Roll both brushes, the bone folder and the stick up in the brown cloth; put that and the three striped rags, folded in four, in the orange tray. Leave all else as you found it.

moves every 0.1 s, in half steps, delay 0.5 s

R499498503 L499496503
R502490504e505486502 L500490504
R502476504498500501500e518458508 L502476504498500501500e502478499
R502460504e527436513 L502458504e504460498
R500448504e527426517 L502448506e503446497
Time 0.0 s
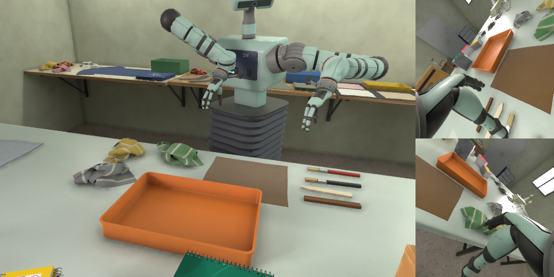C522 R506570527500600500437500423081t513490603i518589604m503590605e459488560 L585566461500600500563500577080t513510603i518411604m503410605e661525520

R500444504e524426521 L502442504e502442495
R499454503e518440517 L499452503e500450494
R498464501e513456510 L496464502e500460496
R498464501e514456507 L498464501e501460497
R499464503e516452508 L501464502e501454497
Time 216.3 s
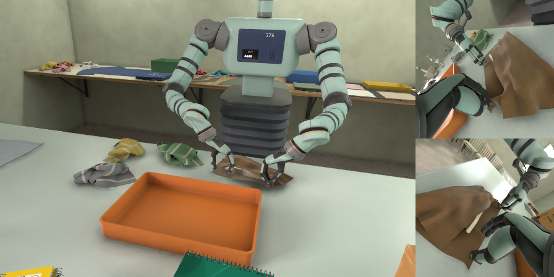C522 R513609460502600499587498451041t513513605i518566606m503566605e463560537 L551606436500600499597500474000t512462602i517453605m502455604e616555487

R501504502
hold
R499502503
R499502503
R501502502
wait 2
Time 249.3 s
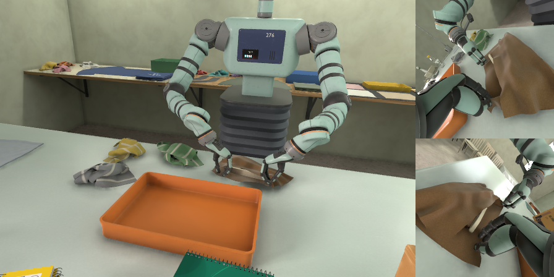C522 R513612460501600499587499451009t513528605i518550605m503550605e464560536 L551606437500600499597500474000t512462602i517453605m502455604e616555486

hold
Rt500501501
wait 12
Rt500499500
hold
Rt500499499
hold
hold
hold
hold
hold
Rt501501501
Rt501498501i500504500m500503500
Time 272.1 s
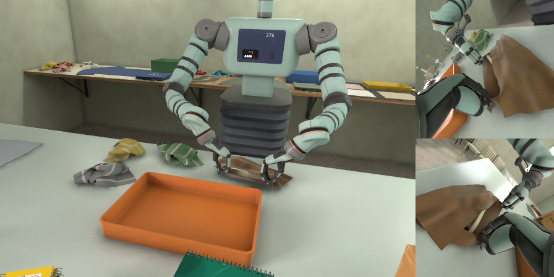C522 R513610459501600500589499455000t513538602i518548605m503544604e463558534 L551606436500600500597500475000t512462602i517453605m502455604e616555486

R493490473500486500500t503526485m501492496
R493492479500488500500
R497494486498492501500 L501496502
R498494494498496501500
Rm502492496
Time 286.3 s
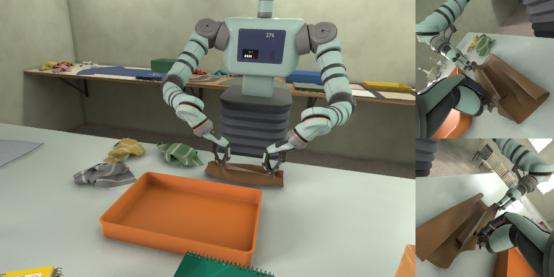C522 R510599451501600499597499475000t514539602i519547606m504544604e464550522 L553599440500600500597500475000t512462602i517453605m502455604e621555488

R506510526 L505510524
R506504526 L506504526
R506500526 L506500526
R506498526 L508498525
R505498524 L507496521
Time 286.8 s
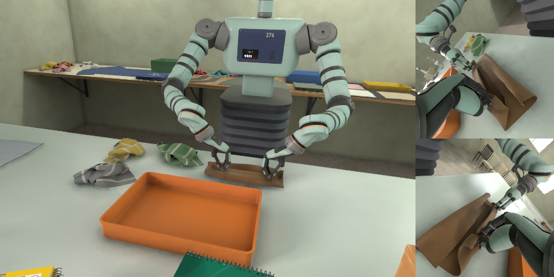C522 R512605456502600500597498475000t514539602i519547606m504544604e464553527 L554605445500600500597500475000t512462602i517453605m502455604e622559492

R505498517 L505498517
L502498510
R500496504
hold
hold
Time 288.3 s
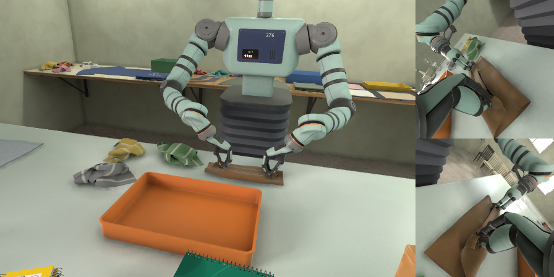C522 R513607464502600500597498475000t514539602i519547606m504544604e461556533 L556607453500600500597500475000t512462602i517453605m502455604e627562498

hold
hold
hold
hold
hold
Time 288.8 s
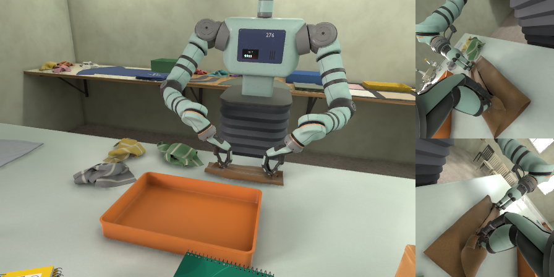C522 R514607464502600500597498475000t514539602i519547606m504544604e461557533 L556607453500600500597500475000t512462602i517453605m502455604e627562498

hold
hold
hold
hold
hold
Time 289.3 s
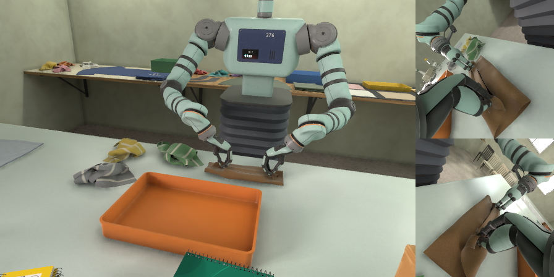C522 R513607464502600500597498475000t514539602i519547606m504544604e461557533 L556607453500600500597500475000t512462602i517453605m502455604e627562498

hold
hold
hold
hold
hold
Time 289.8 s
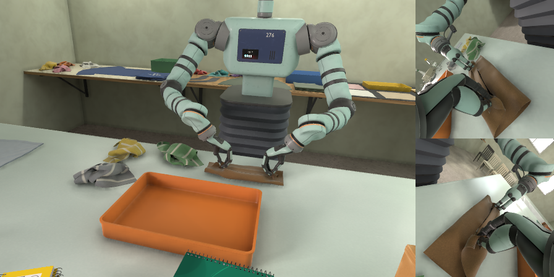C522 R513607464502600500597498475000t514539602i519547606m504544604e461557533 L556607453500600500597500475000t512462602i517453605m502455604e627562498

hold
hold
hold
hold
hold
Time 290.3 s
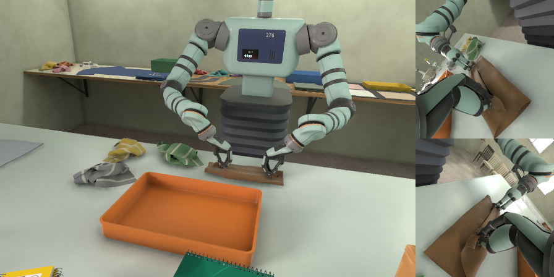C522 R513607464502600500597498475000t514539602i519547606m504544604e461557533 L556607453500600500597500475000t512462602i517453605m502455604e627562498

hold
hold
hold
hold
hold
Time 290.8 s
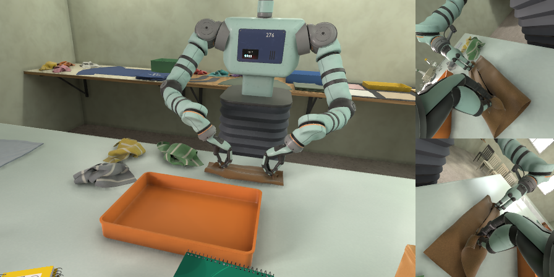C522 R513607464502600500597498475000t514539602i519547605m504544604e461557533 L556607453500600500597500475000t512462602i517453605m502455604e627562498

hold
hold
hold
hold
R501492502 L501492502
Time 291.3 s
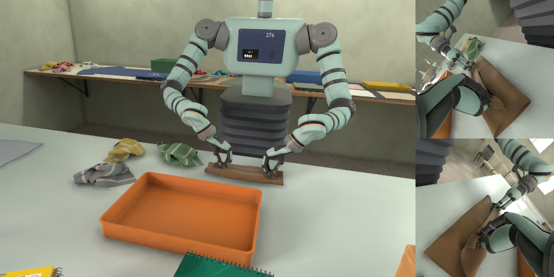C522 R513607464502600500597498475000t514539602i519547605m504544604e461557533 L556607453500600500597500475000t512462602i517453605m502455604e627562498

R501486502 L500484500
R500480500 L499480498
R500480500 L500480500
R502482506 L502482506
R505482511 L503484512
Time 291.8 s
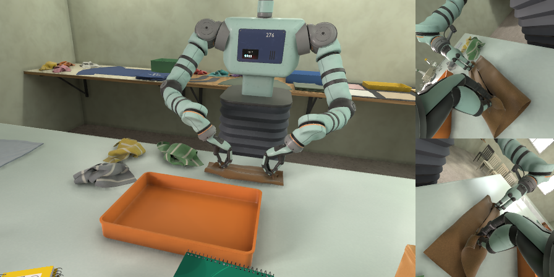C522 R513607464502600500597498475000t514539602i519547605m504544604e461557533 L556607453500600500597500475000t512462602i517453605m502455604e627562498

R506484519 L504484520
R506488526 L506486526
R506492526 L506490526
R506494526 L507496523
R505496524 L507498523
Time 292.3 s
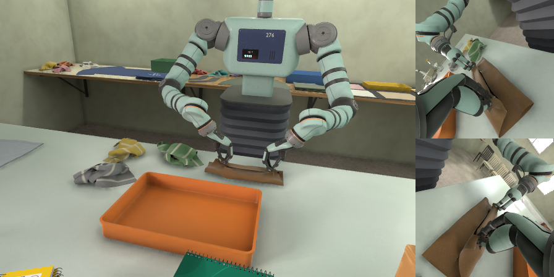C522 R514603464501600500597498475000t514539602i519547605m504544604e460555533 L556603453500600500597500475000t512462602i517453605m502455604e628561497

R506498526 L506498526e507508517
R506498526 L506496526e507508517
R506496526499500498500 L506496526e508506514
R505498524 L505498524
R505498522 L505498522
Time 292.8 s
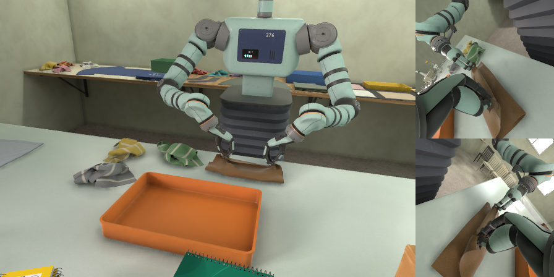C522 R515600470501600499597498475000t514539602i519547605m504544604e457556537 L558601459500600500597500475000t512462602i517453605m502455604e632562500

R505498517 L504498516502500499500
R503498512 L505498511
R502498506 L503498507
hold
hold
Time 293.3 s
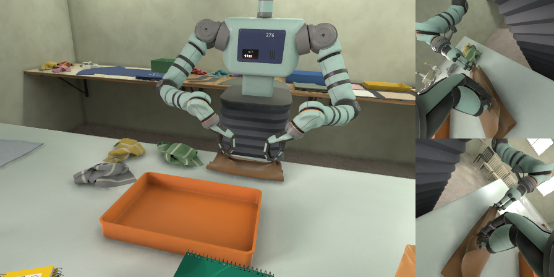C522 R517600477502600499597498475000t514539602i519547605m504544604e455557542 L559601466500600500597500475000t512462602i517453605m502455604e635564505

hold
hold
hold
hold
hold
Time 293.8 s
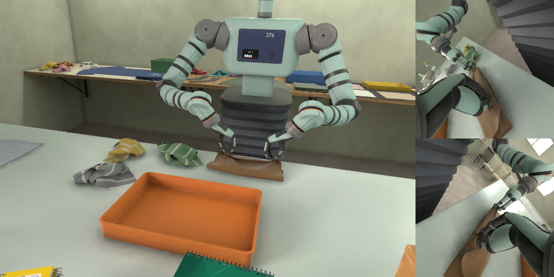C522 R518601478502600499597498475000t514539602i519547605m504544604e455557543 L560601468500600500597500475000t512462602i517453605m502455604e637564506

hold
hold
hold
hold
hold
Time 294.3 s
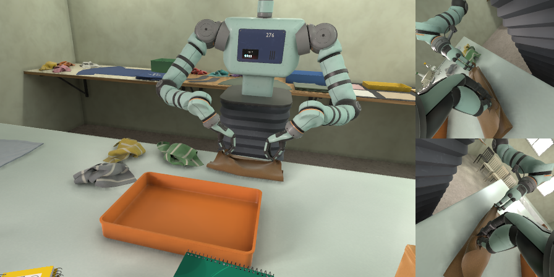C522 R518601478502600499597498475000t514539602i519547605m504544604e455557543 L560601468500600500597500475000t512462602i517453605m502455604e637564506

hold
hold
hold
hold
hold
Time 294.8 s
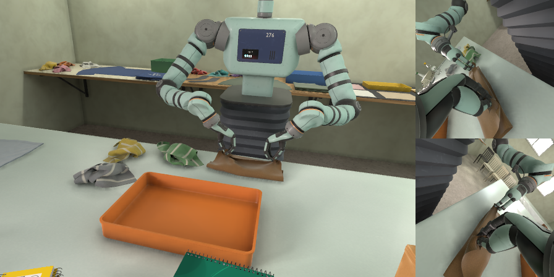C522 R518601478502600499597498475000t514539602i519547605m504544604e455557543 L560601468500600500597500475000t512462602i517453605m502455604e637564506

hold
hold
hold
hold
hold
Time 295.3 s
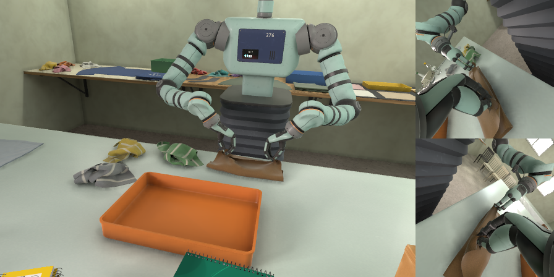C522 R518601478502600499597498475000t514539602i519547605m504544604e455557543 L560601468500600500597500475000t512462602i517453605m502455604e637564506

hold
hold
hold
hold
hold
hold
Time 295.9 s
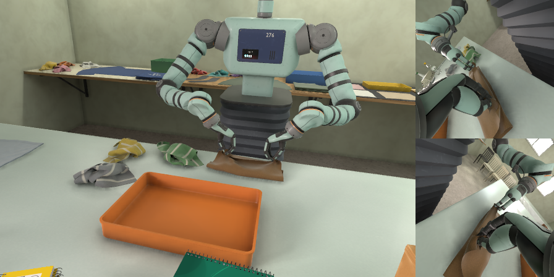C522 R518601478502600499597498475000t514539602i519547605m504544604e455557543 L560601468500600500597500475000t512462602i517453605m502455604e637564506

hold
hold
hold
hold
hold
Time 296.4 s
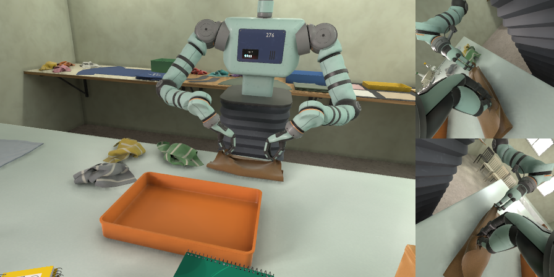C522 R518601478502600499597498475000t514539602i519547605m504544604e455557543 L560601468500600500597500475000t512462602i517453605m502455604e637564506

hold
hold
hold
hold
hold
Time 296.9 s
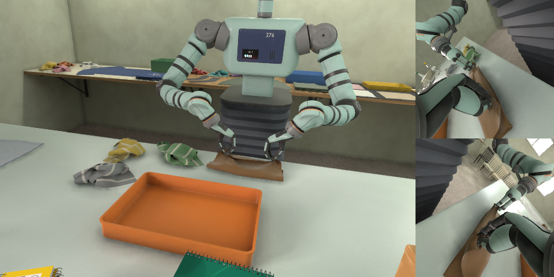C522 R518601478502600499597498475000t514539602i519547605m504544604e455557543 L560601468500600500597500475000t512462602i517453605m502455604e637564506

hold
hold
hold
hold
hold
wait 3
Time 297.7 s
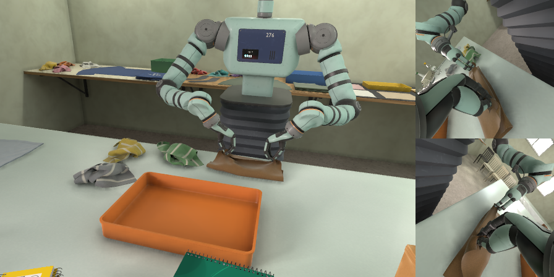C522 R518601478502600499597498475000t514539602i519547605m504544604e455557543 L560601468500600500597500475000t512462602i517453605m502455604e637564506

hold
hold
hold
hold
hold
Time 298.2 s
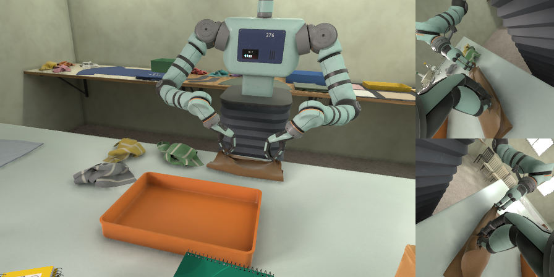C522 R518601478502600499597498475000t514539602i519547605m504544604e455557543 L560601468500600500597500475000t512462602i517453605m502455604e637564506

hold
hold
hold
hold
hold
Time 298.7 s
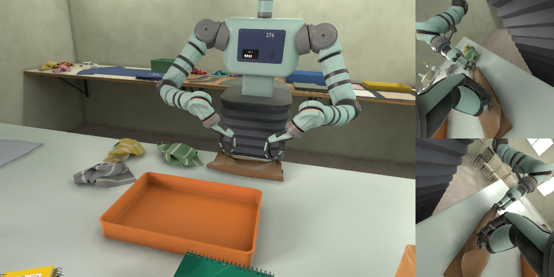C522 R518601478502600499597498475000t514539602i519547605m504544604e455557543 L560601468500600500597500475000t512462602i517453605m502455604e637564506

hold
hold
hold
hold
hold
hold
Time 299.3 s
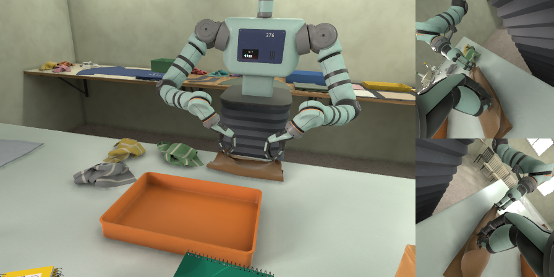C522 R518601478502600499597498475000t514539602i519547605m504544604e455557543 L560601468500600500597500475000t512462602i517453605m502455604e637564506

hold
hold
hold
hold
hold
hold
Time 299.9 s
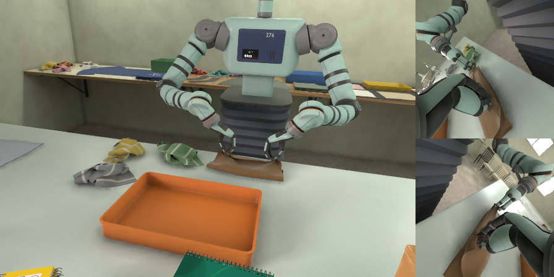C522 R518601478502600499597498475000t514539602i519547605m504544604e455557543 L560601468500600500597500475000t512462602i517453605m502455604e637564506

hold
R500498506 L500498506
R503498512e503506507 L503498512
R504498516e503508512 L504498516
R504498520 L505498517497500499500
R504500520501500502500 L504500520
R503500518 L504500520
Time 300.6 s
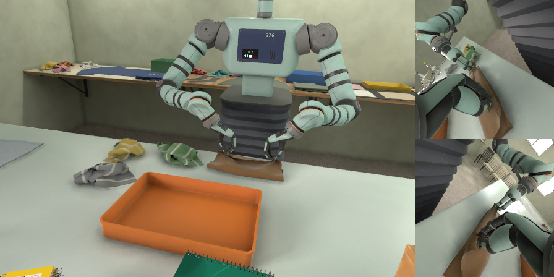C522 R518601478502600499597498475000t514539602i519547605m504544604e455557543 L560601468500600500597500475000t512462602i517453605m502455604e637564506

R502502516 L504502516
R504504516 L503502514
R503506514 L503506512
R502510510 L504512509
R501514508 L503516507
